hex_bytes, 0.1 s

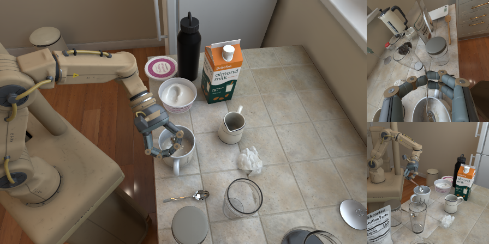R -24 487 223, 47 57 -68, -88 36 -31, 0, tips 0 -7 108, 10 4 109, -10 4 109. Camera 680, 1 84 54, 100 -1 0

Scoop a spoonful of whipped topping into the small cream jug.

800800800800800800FFF800800800800800800800800800
